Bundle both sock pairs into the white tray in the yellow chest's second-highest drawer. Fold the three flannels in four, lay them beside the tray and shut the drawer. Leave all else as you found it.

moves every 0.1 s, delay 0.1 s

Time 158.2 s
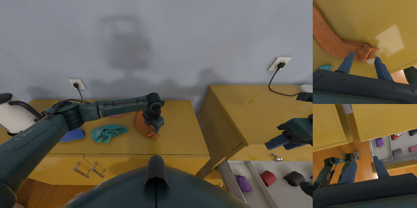C543 R596583287500600509600500500045e632523217 L496627333496600505571507430058e427566304 E500543

L498493501
hold
hold
hold
L499509501499500500500
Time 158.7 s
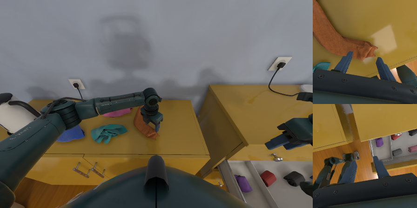C543 R596583287500600509600500500045e632523217 L495624333500600501575501434064e425565304 E500543

L498518502499500500497
L497522502
L498521502
L498521502
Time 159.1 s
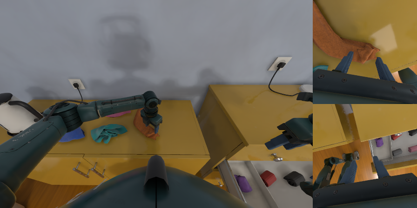C543 R596583287500600509600500500045e632523217 L495630334500600499575500434061e426568303 E500543

L498519502
L498513500500499499500
hold
L500500500
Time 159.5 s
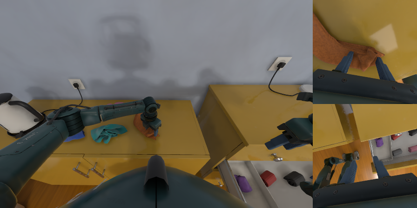C543 R596583287500600509600500500045e632523217 L494638334500600499575499434061e426571302 E500543

hold
hold
L500501500
L500503500
L500504500
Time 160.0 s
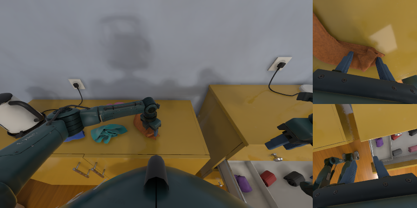C543 R596583287500600509600500500045e632523217 L494638334501600500575499434061e426571302 E500543

L500503500
L500503500
L500504500500500500489
hold
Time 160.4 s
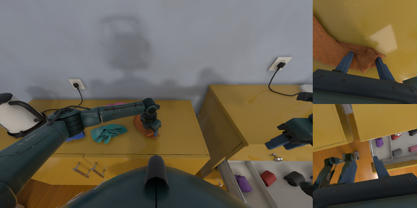C543 R596583287500600509600500500045e632523217 L494639335500600500575499434061e426572302 E500543

hold
hold
L500503499499500500490
hold
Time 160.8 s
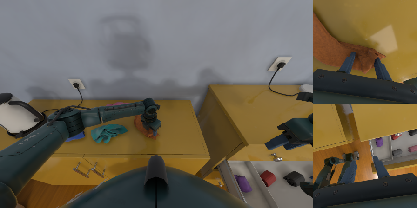C543 R596583287500600509600500500045e632523217 L494639335500600500575500434046e426572302 E500543

hold
hold
L500503499499501500490
hold
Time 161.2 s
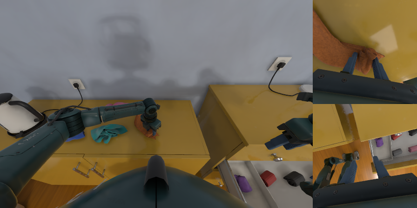C543 R596583287500600509600500500045e632523217 L494639335500600500575500434036e427572302 E500543

hold
hold
L500504498500500499490
hold
L500503498
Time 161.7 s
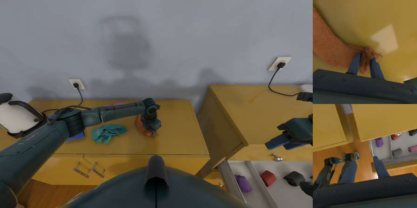C543 R596583287500600509600500500045e632523217 L494639335500600500575500434022e426572302 E500543

L500503499499500500497
hold
L500504499
L500504499499500500491
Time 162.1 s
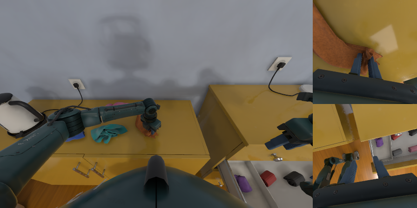C543 R596583287500600509600500500045e632523217 L494639335500600500575500434018e426572302 E500543

L500503499
hold
hold
L500503499499500500495
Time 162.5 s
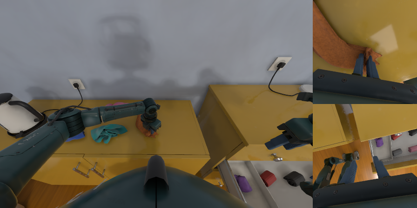C543 R596583287500600509600500500045e632523217 L494639335500600500575500434010e427572302 E500543

L500504499499500500495
hold
L500503499
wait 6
L497496501500503499500
L494488504500506499500
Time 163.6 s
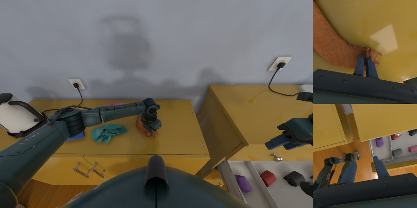C543 R596583288500600509600500500045e632523217 L494639335500600500575500434007e427572302 E500543

L493482506500508500500
L494480507500508500500
L494481508500508500500
L492483510500508500500
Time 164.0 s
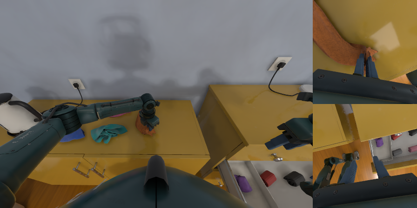C543 R596582287500600509600500500045e632523217 L491633337500600500568500426007e424568303 E500543

L491485512500510500500
L490486515500512500500
L489488518500512500500
L489489519500512500500
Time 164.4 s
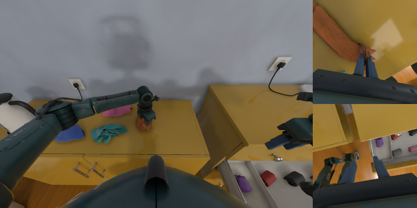C543 R596582287500600509600500500045e632523217 L488626342500600500556500417007e422564304 E500543

L489492520500513500500
L490494520500513500500
L491499520501513500500
L493502521502513500500
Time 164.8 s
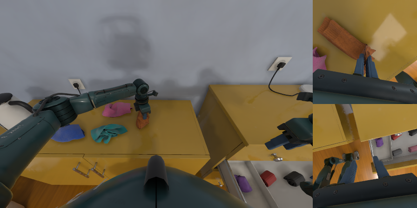C543 R596583287500600509600500500045e632523217 L483623350500600500540500408007e422561305 E500543

L494506522503514501500
L496509522503514501500
L496511521503513500500
L496512519503513500500e509499502
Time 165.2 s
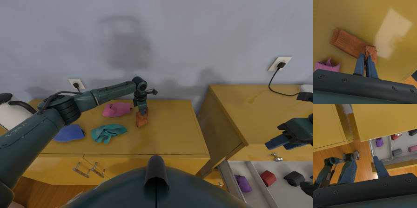C543 R596583287500600509600500500045e632523217 L480625360500600503521503402007e426561306 E500543

L497514517503512501500
L498515516503509501500
L498518514502508501500
L498517513502508500500
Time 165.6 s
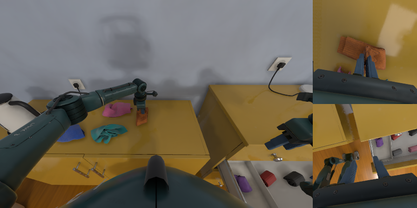C543 R596583287500600509600500500045e632523217 L479631367500600506505506400007e431562307 E500543

L499511507502505500500
hold
hold
hold
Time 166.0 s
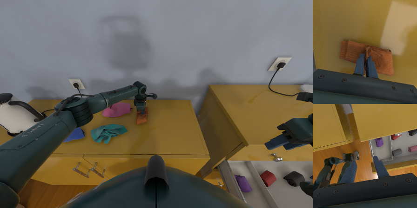C543 R596583287500600509600500500045e632523217 L478636370500600508498508400007e434564307 E500543

L500500501500500500510
hold
hold
hold
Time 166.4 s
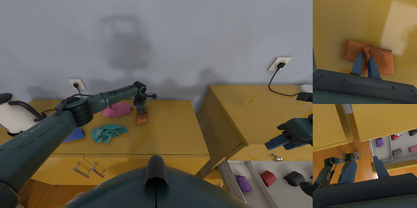C543 R596583287500600509600500500045e632523217 L478636370500600508498508400017e435564307 E500543

L500499500500500500517
L500497500
L500492501
L501487501
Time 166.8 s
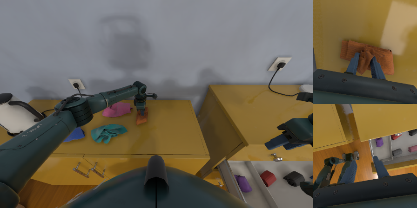C543 R596583287500600509600500500045e632523217 L478635370500600508498508400034e434563307 E500543

L501483499
L500481495
L499482487498498500514
L499487476493494500500
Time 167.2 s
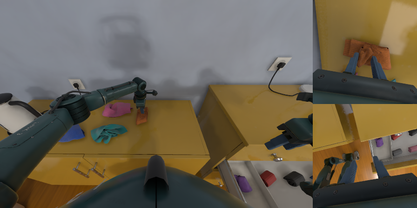C543 R596583287500600509600500500045e632523217 L479628370500600509498509400034e432561307 E500543

L499496467492492499500
L499506463495491499500e477503494
L499509469498493500500e480504493
L500505484499496500500
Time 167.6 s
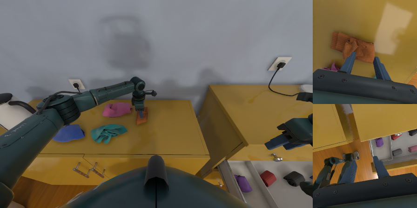C543 R596583287500600509600500500045e632523217 L478626357500600501508501400048e424560305 E500543

L500502496
hold
hold
L499509500500499500500
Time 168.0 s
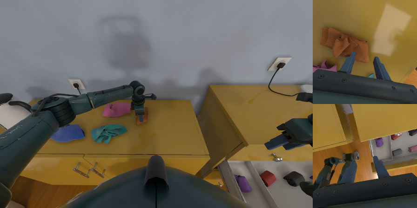C543 R596583287500600509600500500045e632523217 L478628353500600500512500401048e421562304 E500543

L498518501
L497523501500498501500
L498521502500498501500
L499513501
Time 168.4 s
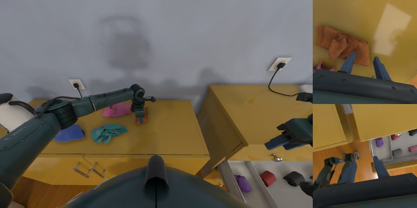C543 R596583287500600509600500500045e632523217 L477634354500600500513500401048e422564304 E500543

hold
hold
hold
hold
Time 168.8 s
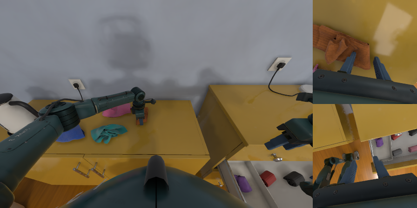C543 R596583287500600509600500500045e632523217 L477637354499600500514500401048e423566303 E500543

hold
L499501500
L499502500
L500504500
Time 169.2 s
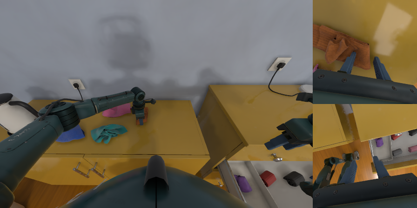C543 R596583287500600509600500500045e632523217 L477637354499600500514500401048e423566303 E500543

L500504500
L500504500
L500504500500500500491
hold
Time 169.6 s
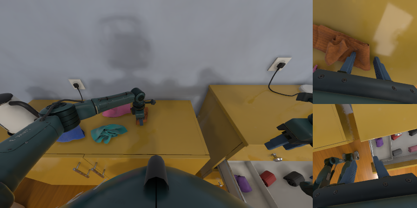C543 R596583287500600509600500500045e632523217 L477638354499600500514500401048e424567303 E500543

hold
hold
L500503498499500500490
L500503498499500500490
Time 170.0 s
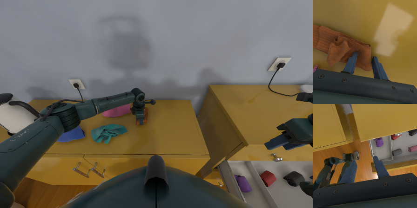C543 R596583287500600509600500500045e632523217 L477638354499600501514501401039e424567303 E500543

hold
L500504499
L500504499499500500492
hold
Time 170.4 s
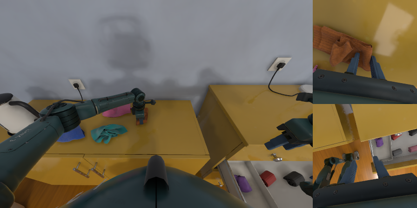C543 R596583287500600509600500500045e632523217 L477639355499600501514501401029e424567303 E500543

hold
hold
L500504498499500500492
hold
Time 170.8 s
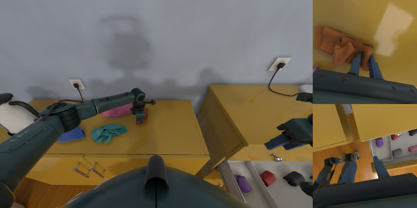C543 R596583288500600509600500500045e632523217 L477639355499600501515501401017e424567303 E500543

L500503498499500500493
L500503498499500500493
L500504498
hold
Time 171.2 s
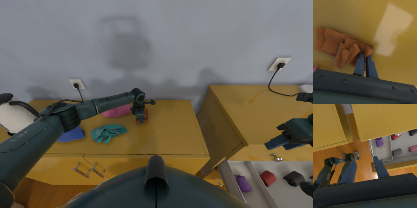C543 R596583288500600509600500500045e632523217 L477639355499600501515501401007e424567303 E500543

hold
hold
hold
hold
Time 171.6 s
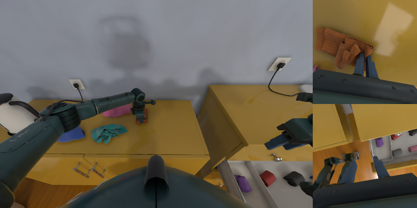C543 R596583288500600509600500500045e632523217 L477639354499600501515501401007e424567303 E500543

hold
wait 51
L500502495499500499500
L500501491
L501500488498500499500
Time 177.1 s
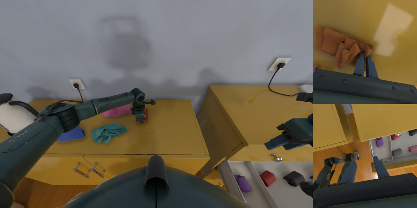C543 R596583287500600509600500500045e632523217 L477638353500600501514501401007e423567303 E500543

L501499487
L502499484
L503500481
L504500478
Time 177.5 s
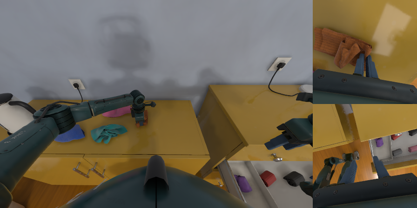C543 R596583287500600509600500500045e632523217 L478638347500600499514499401007e420567302 E500543

L504500477
L503501477
L504501476
L504501476
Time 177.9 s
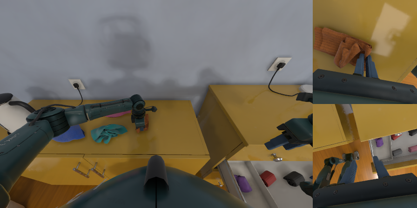C543 R596583287500600509600500500045e632523217 L479638338501600500515499401007e416568300 E500543

L504501476
L504501477
L503501478
L502500486
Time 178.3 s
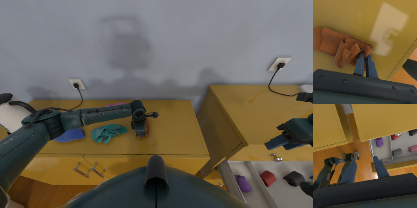C543 R596583287500600509600500500045e632523217 L481638328501600500515500401007e413570298 E500543

hold
hold
hold
hold
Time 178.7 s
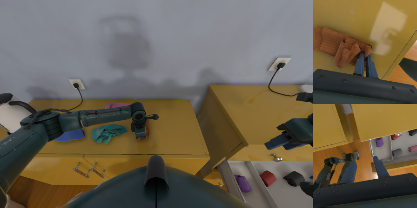C543 R596583287500600509600500500045e632523217 L481638325501600499515499401007e412570297 E500543

hold
hold
hold
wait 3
L500493502e501493504
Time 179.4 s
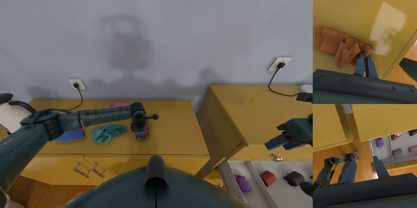C543 R596583287500600509600500500045e632523217 L481638325501600499515499401007e412570297 E500543

L500484504500501500500
L500481506500502501500
L501482507500503501500
L501485510500503500500
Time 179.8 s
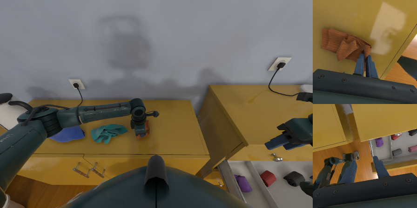C543 R596583287500600509600500500045e632523217 L481632327500600499513499401007e412567299 E500543

L501487513
L500489514500502500500
L500490515500503500500
L500493516
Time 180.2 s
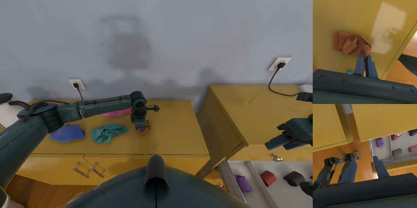C543 R596583287500600509600500500045e632523217 L482627332500600499510499400007e413564300 E500543

L501496518501502500500
L501499520501503500500
L500503521500504500500
L500507521500504500500
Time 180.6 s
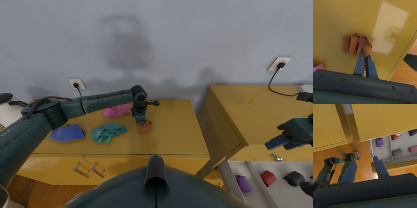C543 R596583287500600509600500500045e632523217 L482625339500600500506500400007e416562302 E500543

L500509520500503500500
L500512518
L500513516
L500514513
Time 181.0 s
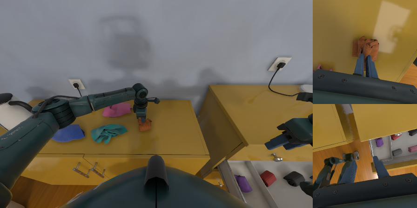C543 R596583287500600509600500500045e632523217 L482628348500600499502499400007e421563304 E500543

L500514511
L500509506
hold
hold
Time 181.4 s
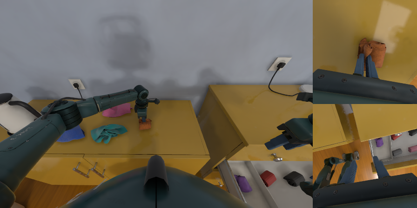C543 R596583287500600509600500500045e632523217 L482634352500600499502499400007e425565304 E500543

L500501500
L500501501501500500508
hold
hold
hold
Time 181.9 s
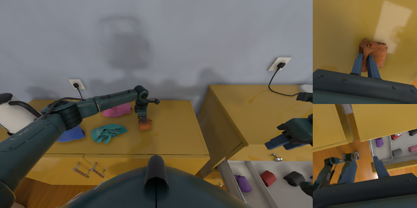C543 R596583287500600509600500500045e632523217 L482634353500600500502500400015e425565304 E500543

L500500500500500500515
L500498500
L500495500
L500491500
